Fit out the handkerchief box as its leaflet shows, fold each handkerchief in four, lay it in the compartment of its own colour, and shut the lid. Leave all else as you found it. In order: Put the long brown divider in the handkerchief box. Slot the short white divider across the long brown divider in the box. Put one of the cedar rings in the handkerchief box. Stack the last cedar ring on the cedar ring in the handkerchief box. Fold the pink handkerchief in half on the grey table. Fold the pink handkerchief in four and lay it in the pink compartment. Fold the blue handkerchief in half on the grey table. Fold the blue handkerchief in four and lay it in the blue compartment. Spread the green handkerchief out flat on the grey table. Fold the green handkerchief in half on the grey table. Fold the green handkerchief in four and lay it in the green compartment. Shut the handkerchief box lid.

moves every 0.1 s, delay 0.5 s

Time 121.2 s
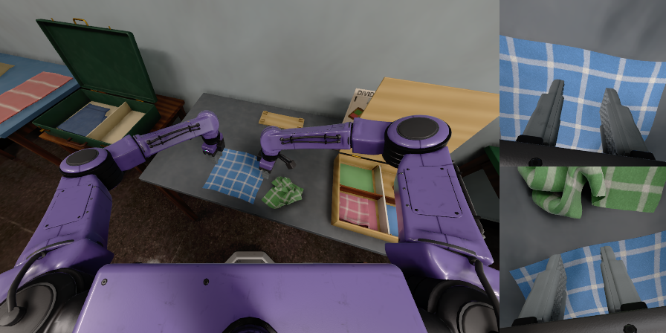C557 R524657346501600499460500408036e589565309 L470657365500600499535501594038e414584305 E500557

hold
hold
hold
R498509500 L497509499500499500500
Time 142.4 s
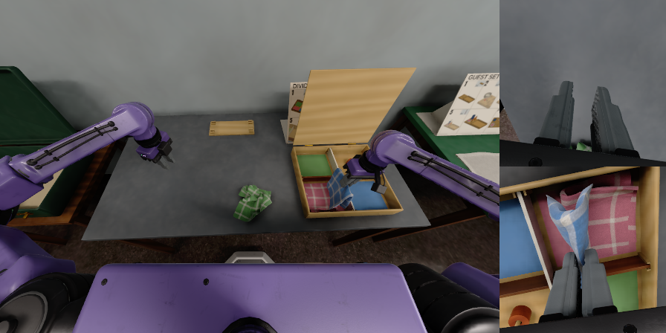C557 R595638322491600499400491496008e640569250 L432628339500600500532500595021e379571273 E500557

hold
hold
hold
hold
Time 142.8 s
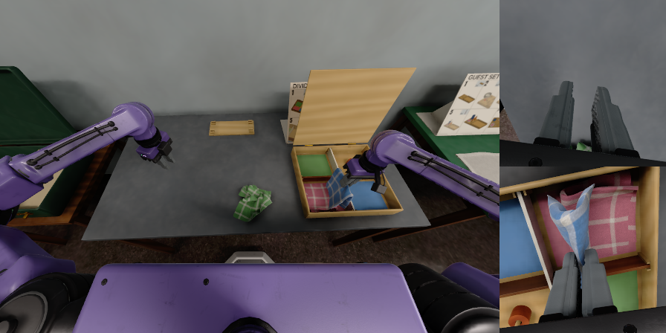C557 R595638322491600499400491496008e640569250 L432628339500600500532500595021e379571273 E500557

hold
hold
hold
R508504500500500502500
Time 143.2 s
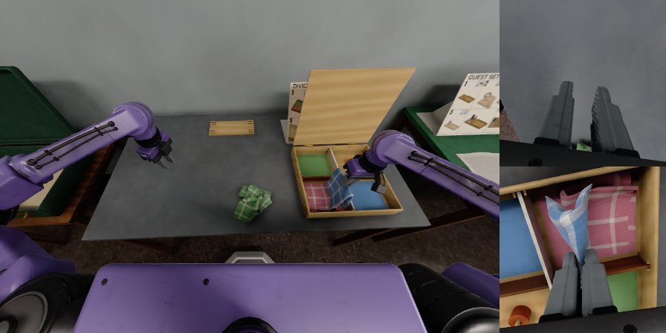C557 R595638322491600499400491496008e640569250 L432628339500600500532500595021e379571273 E500557

R517507501500500503500
R527511502500500505500
R533512502500500506500
R536512502500500507500
R536511502500500507500
R536513502500500507500
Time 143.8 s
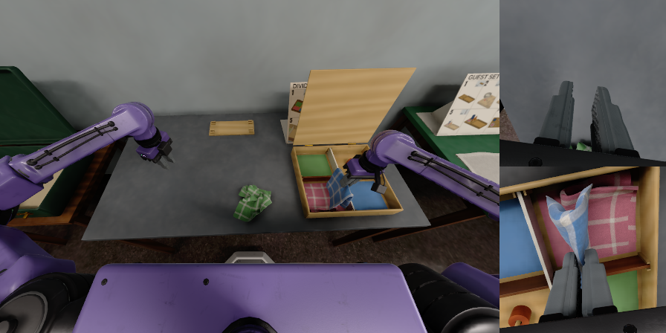C557 R595638322491600499400491496008e640569250 L432628339500600500532500595021e379571273 E500557

R534515502500500507500
R533518501500500507500
R532520501500500507500
R530522501500500506500
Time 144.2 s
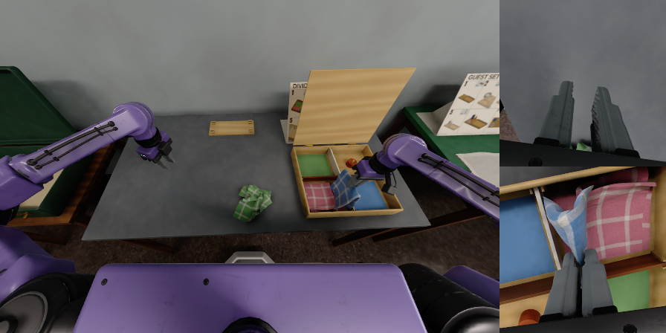C557 R604642323485599499401485496008e640572245 L432628339500600500532500595021e379571273 E500557

R529524501500500505500
R527525501500500505500
R526525501500501505500
R525524502500501505500
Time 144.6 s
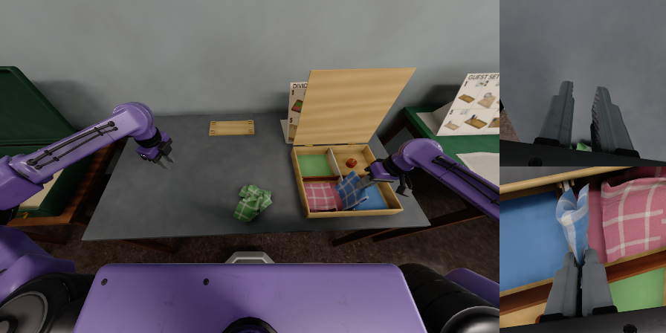C557 R615646323477597499403477496008e640574243 L432628339500600500532500595021e379571273 E500557

R525523502
R524522502500500502500
R524521501
R522520500
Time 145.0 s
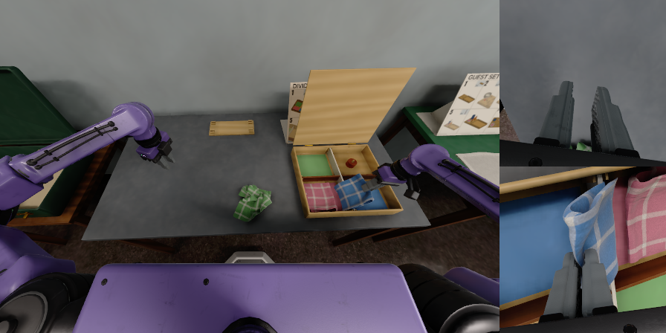C557 R624653324470596499405470496008e640573245 L432628339500600500532500595021e379571273 E500557

R521519501
R519518501
R518517501500500500510
R513512501500500500503
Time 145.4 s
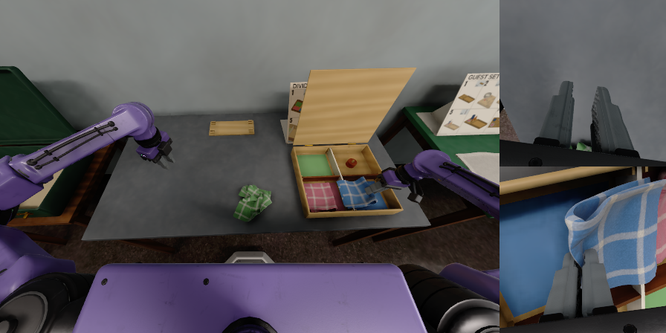C557 R632661324466594499406466497008e639571251 L432628339500600500532500595021e379571273 E500557

R509507500501500500507
hold
R503500500500500499500
R504500500500500496500
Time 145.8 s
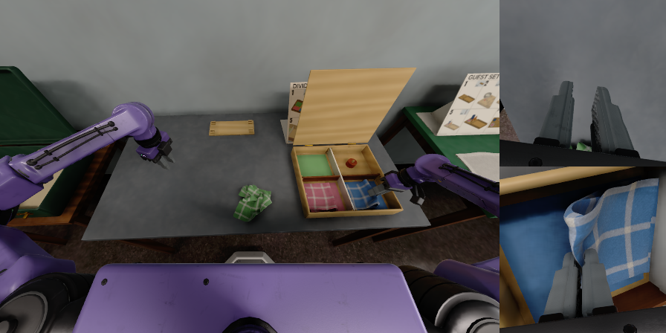C557 R638667324466594499406466496008e638570257 L432628339500600500532500595021e379571273 E500557

R506500501500500493500
R508501502500500487500
R510502503501500483500
R512502505501500479500
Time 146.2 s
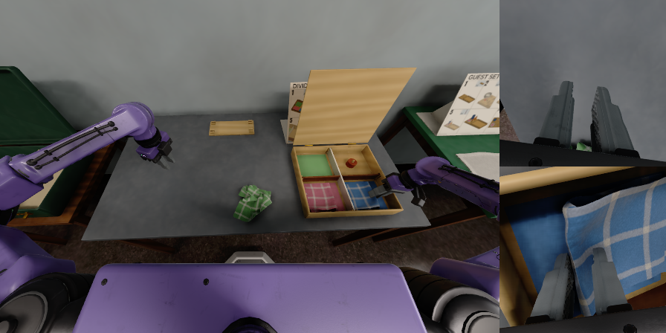C557 R642670324465594499406465496023e637570260 L432628339500600500532500595021e379571273 E500557

R513502505501500477500e502498493
R512499506501500477500
R510496505501500478500
R505487504501500485500
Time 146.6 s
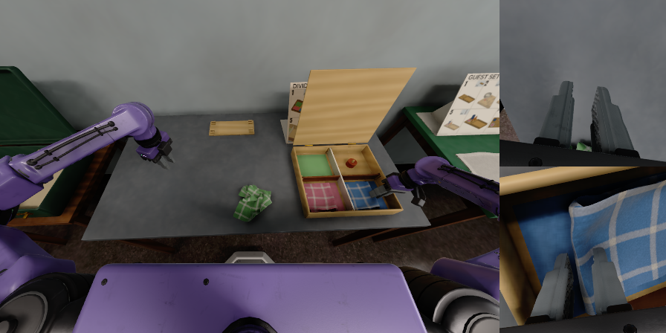C557 R644670324471596499404471496023e638570259 L432628339500600500532500595021e379571273 E500557

R500478502
R496468500501500499500
R493463499500500503500
R492463498500500506500
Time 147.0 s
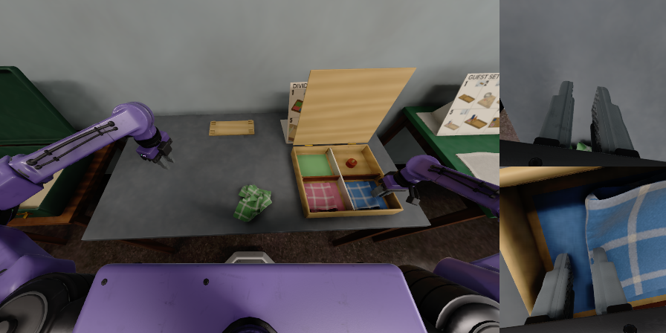C557 R647671326494600499400494496023e638569258 L432628339500600500532500595021e379571273 E500557

R492466498499500506500
R494477499500500505500
R497487499
hold
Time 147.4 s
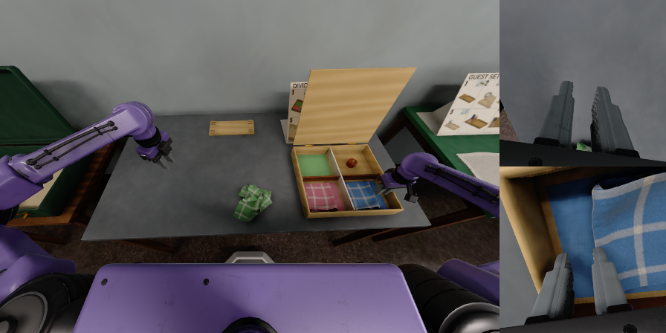C557 R648665327507600500400507496023e639569254 L432627339500600500532500595021e379571273 E500557

hold
hold
R496491500 L504501498500499500504
R491481500499499500504 L509503496500498500508
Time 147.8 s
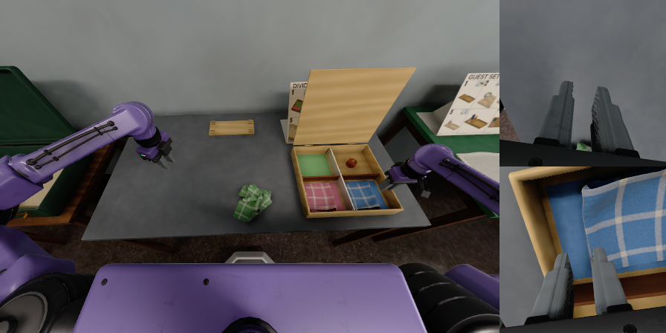C557 R646654326501600500400501496023e640572247 L432627339500600500532500595021e379571273 E500557

R479469499500496500500 L514505494500497500500
R466465498500491500511 L518506493500497500507
R450472496500482500500 L522508491500496500500
R438482495500474500511 L525509490500495500508
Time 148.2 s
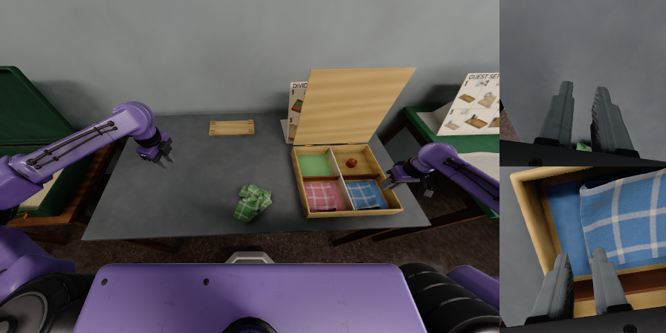C557 R646653326500600501400500496023e640573246 L432627339500600500532500595021e379571273 E500557

R430493494499469500500 L530511488500494500500
R427499494499467500511 L533512487500494500509
R425503494499467500500 L536513486500493500500
R425504494500467501510 L538513485500493500509e512506518
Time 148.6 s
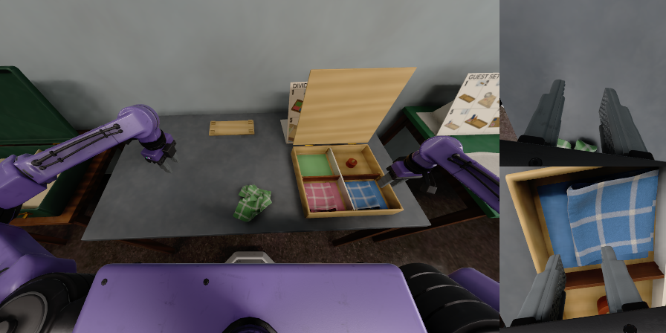C557 R639644326500600501400500491038e640575243 L436629337500600500529500596036e380571274 E500557

R425504494500467501500 L538513485500493500500
R425504494500467501506e491470541 L538513485500493500509
R424504493500467501500e487469546 L538514485500493499500
R424504494500467501506e481471552 L538514485500492499508
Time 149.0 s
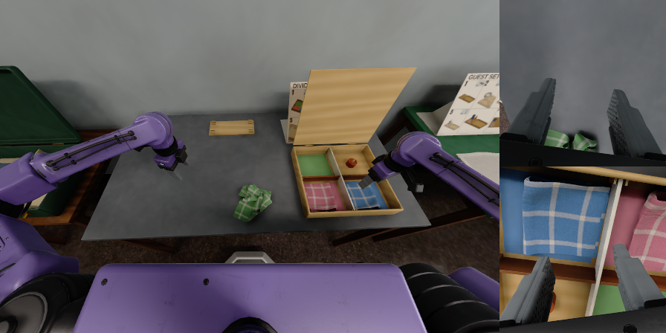C557 R618641325500600500408500460060e640574244 L445632333500600500523500597053e382571278 E500557

R424504493500467501500e475472556 L538514485500493499500
R424504494499467501505e469474559 L537513485500493500507
R424504493499467501500e463478560 L535512486500494500500
R424504494500468501505e459484558 L531511487500494500504
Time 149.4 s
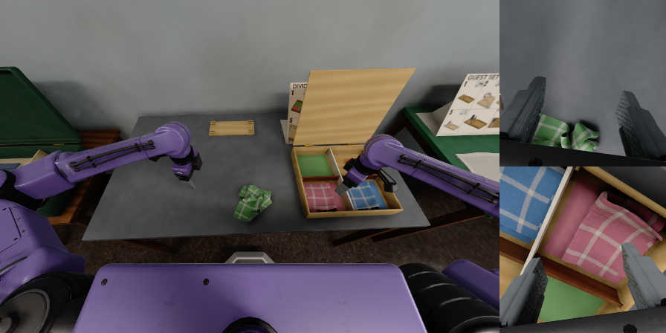C557 R595643323501600500428501431076e639566254 L457637329500600500516500599071e386573284 E500557

R428504494500469501500 L527509489500495500500
R433503495500471501500 L523508490500495500503
R444502495500476501500 L520507492500496500500
R457502497500482501500 L517505493
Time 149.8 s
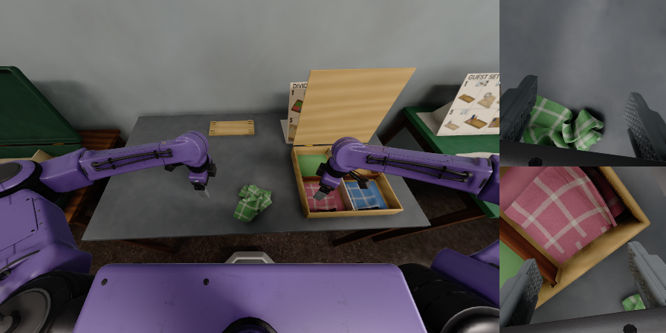C557 R572644321501600500456500410087e632556270 L469641324500600500508500600086e391575290 E500557

R473502498500489501500 L511503496500498499500
R486501499 L506502497
L502501499
R498500500500499501500
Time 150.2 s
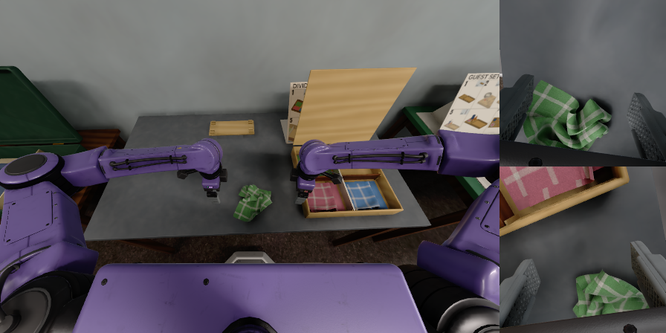C557 R550645320501600500487500401092e619551288 L477644320499600500502500600093e397576296 E500557

hold
hold
hold
L505505495500504500490
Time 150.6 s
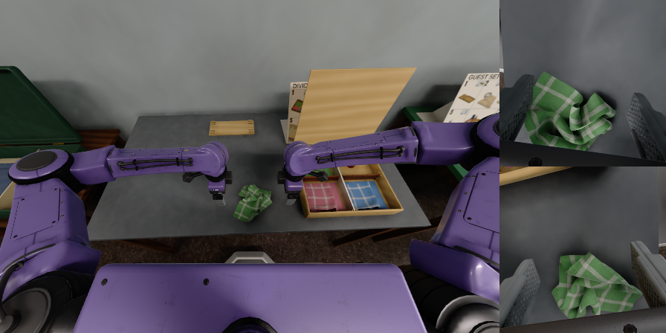C557 R541645319501600500500500400092e611550295 L481645319500600500500500600093e400576298 E500557

L510511490500509500469
L517520481500517501500
L522527475500523501478
L526532471500526500500e522524510
L527532470500527500489e523527509
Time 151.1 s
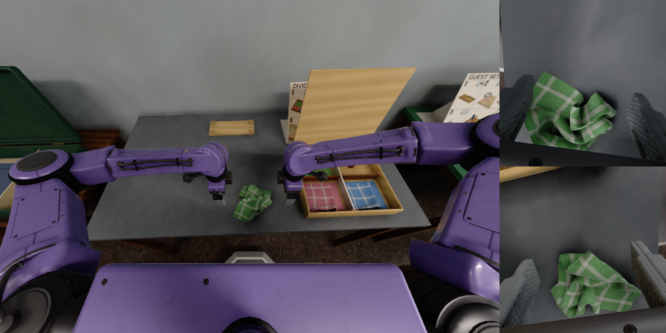C557 R541645319500600500501500400092e611550295 L481645319500600500500500600093e400577298 E500557

L524529473500524500500
L519523478500519500500
L512514486500512500500
hold
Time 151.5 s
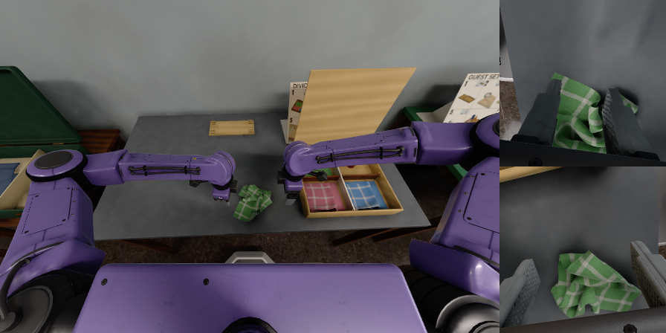C557 R541645319500600500501500400092e611550295 L486651314499600500517500599043e404579300 E500557

hold
hold
L500500500
hold
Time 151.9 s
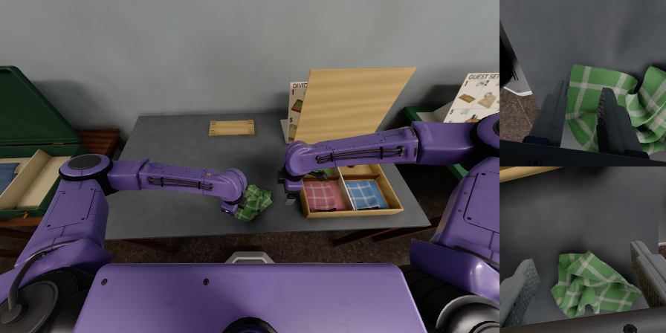C557 R541645319500600500501500400092e611550295 L493660305499600500541500591032e411587303 E500557

L500504500
L500511500
L500520500
L500527500e502517495
L500530500
L500529499
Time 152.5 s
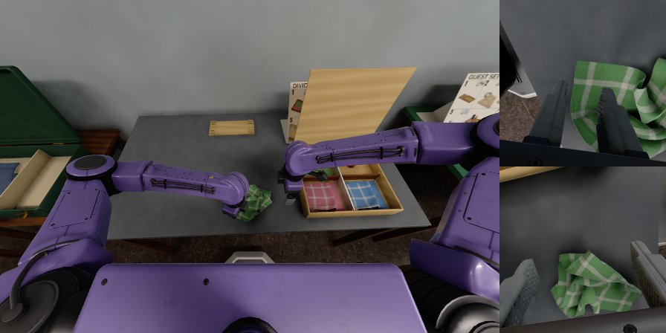C557 R541645319500600500501500400092e611550295 L494661304499600500544500590032e412588304 E500557

L500524500
L500517500
L500510500
hold
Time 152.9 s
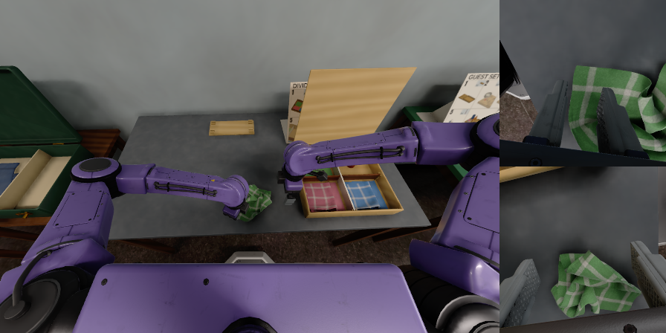C557 R541645319500600500501500400092e611550295 L494667304499600500544500590032e413590303 E500557

hold
hold
R500500500
hold
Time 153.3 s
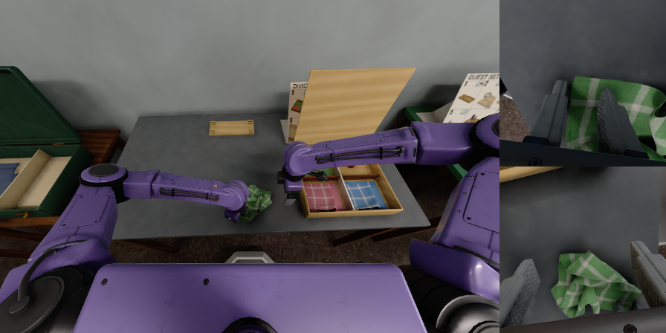C557 R541645319500600500501500400092e611550295 L494675304499600500544500590032e414595302 E500557

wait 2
L499502500499500500491
hold
L498502500499500500490
hold
L499502499500500500493
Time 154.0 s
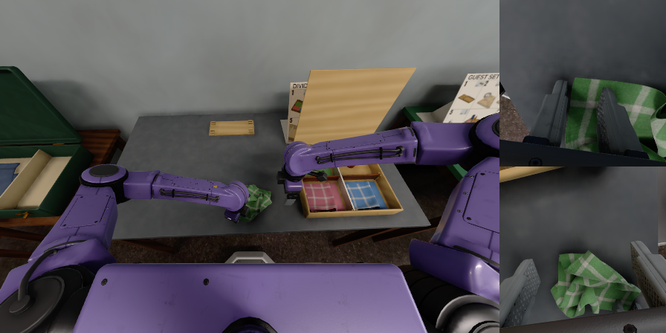C557 R541645319500600500501500400092e611550296 L494675304500600501544500590032e414595302 E500557

L499502499500500500493
hold
hold
L500502499
